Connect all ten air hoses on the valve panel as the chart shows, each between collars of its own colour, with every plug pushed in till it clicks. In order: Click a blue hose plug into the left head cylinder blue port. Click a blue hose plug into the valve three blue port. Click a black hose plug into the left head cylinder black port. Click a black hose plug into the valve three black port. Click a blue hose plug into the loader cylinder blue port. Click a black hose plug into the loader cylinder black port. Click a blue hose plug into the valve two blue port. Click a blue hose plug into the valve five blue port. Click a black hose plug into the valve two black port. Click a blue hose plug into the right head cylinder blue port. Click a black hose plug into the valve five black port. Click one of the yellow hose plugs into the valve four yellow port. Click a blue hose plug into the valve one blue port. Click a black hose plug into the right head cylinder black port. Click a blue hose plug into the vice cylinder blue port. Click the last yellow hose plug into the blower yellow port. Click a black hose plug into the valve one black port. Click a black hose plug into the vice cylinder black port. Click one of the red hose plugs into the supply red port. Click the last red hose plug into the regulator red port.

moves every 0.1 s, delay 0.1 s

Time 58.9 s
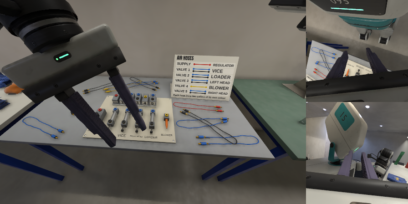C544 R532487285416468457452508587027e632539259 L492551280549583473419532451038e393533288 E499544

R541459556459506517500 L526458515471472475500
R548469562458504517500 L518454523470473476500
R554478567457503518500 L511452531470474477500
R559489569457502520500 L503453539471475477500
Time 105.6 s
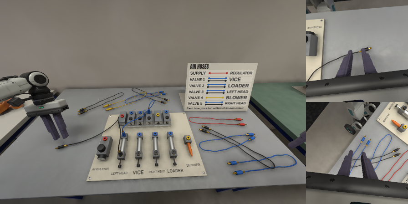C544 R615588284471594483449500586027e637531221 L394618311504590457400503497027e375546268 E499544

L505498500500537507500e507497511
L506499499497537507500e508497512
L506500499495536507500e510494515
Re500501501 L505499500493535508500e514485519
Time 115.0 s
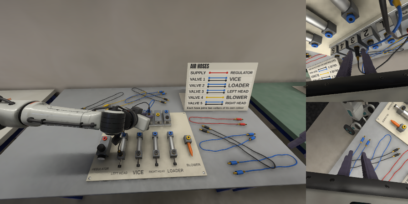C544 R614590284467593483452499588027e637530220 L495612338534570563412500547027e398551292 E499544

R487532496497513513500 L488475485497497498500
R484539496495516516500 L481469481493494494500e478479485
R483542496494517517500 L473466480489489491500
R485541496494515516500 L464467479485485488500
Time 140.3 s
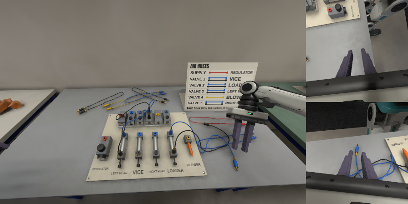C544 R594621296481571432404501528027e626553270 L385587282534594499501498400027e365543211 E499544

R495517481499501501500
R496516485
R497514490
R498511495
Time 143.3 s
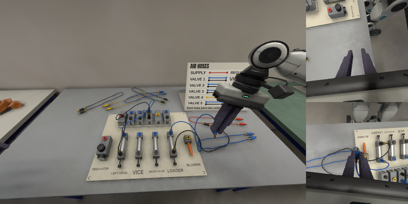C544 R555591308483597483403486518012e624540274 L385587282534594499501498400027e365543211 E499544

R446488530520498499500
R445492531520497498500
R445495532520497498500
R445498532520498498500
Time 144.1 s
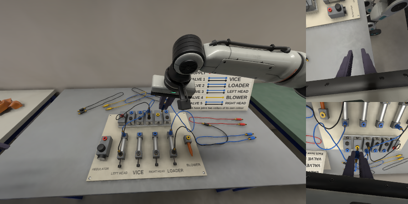C544 R506589336491591541401489502012e587532301 L385587282534594499501498400027e365543211 E499544

R450517529521498495500
R456523526520498495500
R465528521518498496500
R477530514513498497500
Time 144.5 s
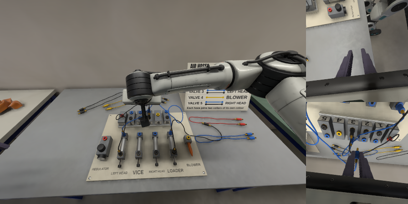C544 R486598347496576565400497497012e563536306 L385587282534594499501498400027e365543211 E499544

R488530508508499498500
R496523505504500499500e489511500
R500514502
R501507500
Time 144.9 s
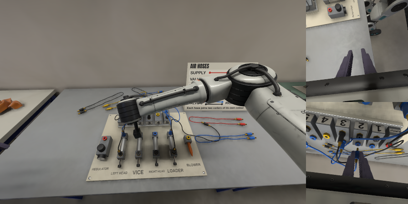C544 R482607349497571571400499496012e557541306 L385587282534594499501498400027e365543211 E499544

hold
hold
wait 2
R500502500500500499500
R500504500
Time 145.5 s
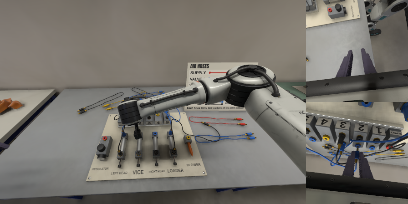C544 R483608349497571570400500496012e557542306 L385587282534594499501498400027e365543211 E499544

R500505500
R500505501
R500506501
R500506500
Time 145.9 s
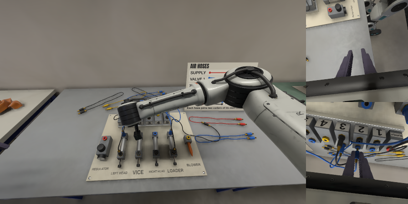C544 R483610349498571571400500496012e557543306 L385587282534594499501498400027e365543211 E499544

R500507500
R500508500
R500508500
R500510500
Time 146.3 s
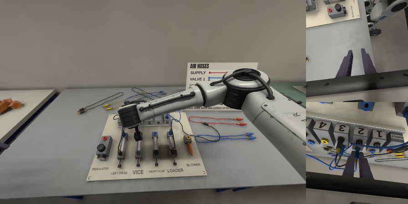C544 R483612349498570571400500496012e556544307 L385587282534594499501499400027e364543211 E499544

R500512500
R500513499
R500513499
R500514499
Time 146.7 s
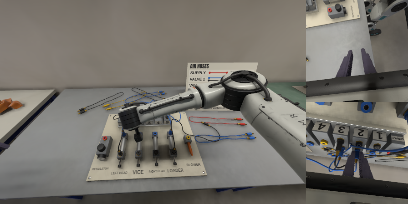C544 R483613350498569572400500497012e556546307 L385587282534594499501499400027e364543211 E499544

R500517499
R500501500498500500500
hold
hold
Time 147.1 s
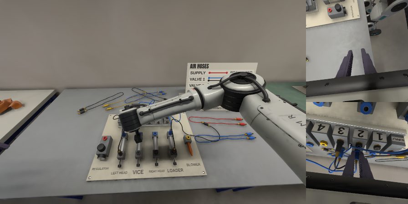C544 R483614349498570572400500497012e556546306 L385587282534594499501498400027e365543210 E499544

hold
hold
hold
R500499499499499500515
hold
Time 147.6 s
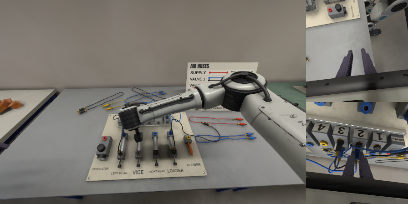C544 R483614349498570571400500497012e557546306 L385587282534594499501498400027e365543211 E499544

hold
hold
R500498498
R500494495
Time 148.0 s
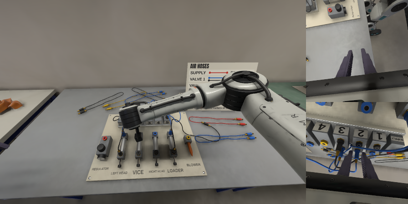C544 R483613349497571571400500496027e557545306 L385587282534594499501498400027e365543211 E499544

R502486491500500499500
R504478487500499497500
R510470488499497494500e506477500
R519465493497495489500e511471499
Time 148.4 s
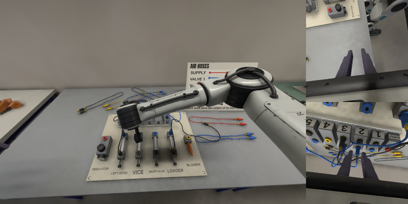C544 R485604344499571570400505493027e559540306 L385587282534594499501498400027e365543210 E499544

R530464499496492484500e518468497
R540466504495490479500e524468495
R549469505494489477500e530468492
R555475502493488477500e535471489
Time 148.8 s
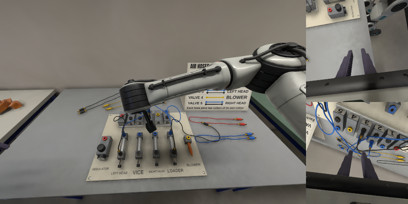C544 R499590344508574566406528480027e569525304 L385587282534594499501498400027e365543211 E499544

R558482498493487478500
R560488495492488478500
R562493493491488478500
R562497492490488479500e538490482
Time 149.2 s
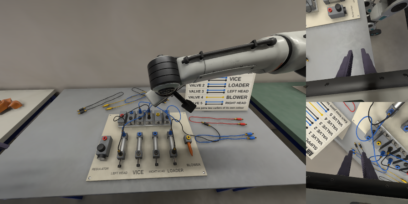C544 R525582343521577561426553458027e587518298 L385587282534594499501498400027e365543211 E499544

R562500490489488479500e537492480
R561503488489488480500e536497479
R561507487488488481500e536501477
R560509486487488481500e534503476
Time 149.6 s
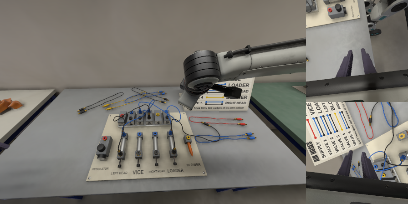C544 R552583338533578553455563436027e605516287 L385587282534594499501498400027e365543211 E499544

R559511485487488482500e532506475
R558513484487488482500e531508474
R557517483485488482500e529510474
R556519483484488483500e527512473
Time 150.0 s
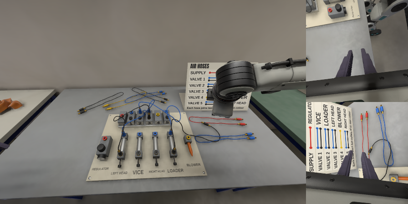C544 R578588331545577545486556418027e619520275 L385587282534594499501498400027e365543211 E499544

R555521482484488484500e524514473
R553524481483487484500
R549528480482487484500e517522478
R544533480482488485500e515528481
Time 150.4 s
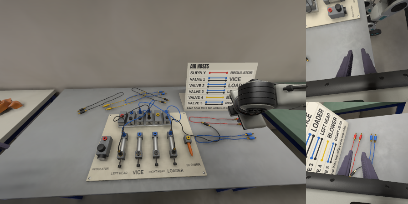C544 R603599323556575535515532407027e629528263 L385587282534594499501498400027e365543211 E499544

R538535481483489486500e511529486
R530534484485490488500e507526491
R519528489488493492500e503519497
R509519494493496496500e500510501
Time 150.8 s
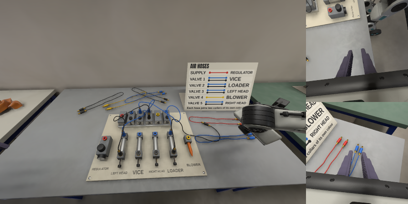C544 R618614315565571526534504406027e632539259 L385587282534594499501498400027e364543211 E499544

R503510497498498498500e500504501
R501504498e500502500
R500501500500500500500e500502500
hold
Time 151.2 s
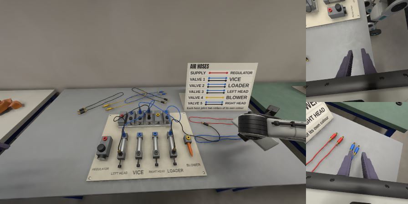C544 R620618314566570525536499407027e632541259 L385587282534594499501498400027e365543211 E499544

hold
R509504502498504507496
R519508504497507514500
R527511505496510520500
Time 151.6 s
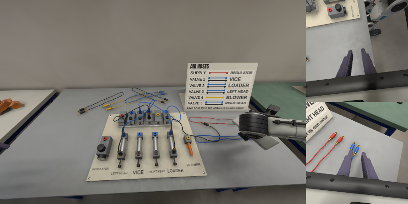C544 R623619314562575521532499405027e635541253 L385587282534594499501498400027e365543210 E499544

R531513506495512524506
R532513507495512525500
R531512507496512524500
R525513506497510519500
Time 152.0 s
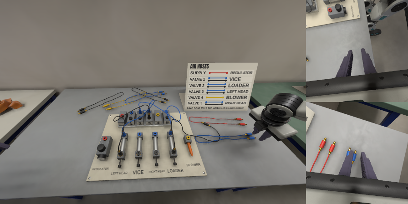C544 R636625317534594505515500401023e637541245 L385587282534594499501498400027e365543211 E499544

R517515504498507513500
R507515502500503507500
R500513500
R495507500
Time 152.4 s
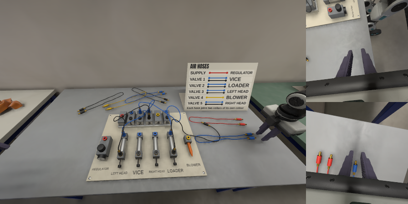C544 R642631318516599501506500400023e637542246 L385587282534594499501498400027e365543210 E499544

R491502500
R488500499
R486500499
R486500499
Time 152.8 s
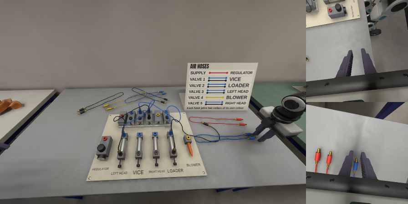C544 R637633318517599501506500400023e636542247 L385587282534594499501498400027e365543211 E499544

R486500499
R485500499
R485500499
R486500499
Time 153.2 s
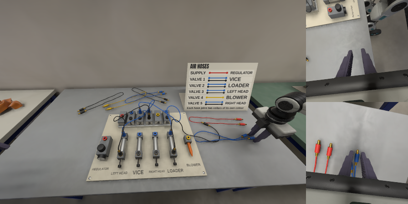C544 R631633318517599501506500400023e636542248 L385587282534594499501498400027e365543211 E499544

R487498499
R492491500500500499500
R496485500500500497504
R495484499500500488500e497493510 Le499500500
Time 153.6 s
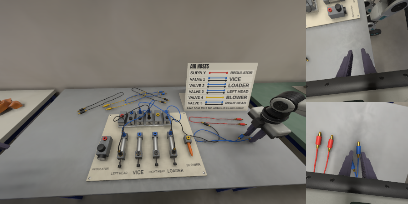C544 R627630318519598501506500400023e636542248 L385587282534594499501498400027e365543211 E499544

R490485499500500478500e492491525
R486485500501500472500e487491537
R485485499502500471500e479493547
R487487500502500474500
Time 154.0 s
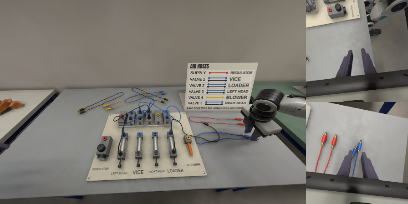C544 R622623317550586503506500400027e631538263 L385587282534594499501498400027e365543211 E499544

R489490500501500479500
R494494499500500489500
R498498499500500497500
hold
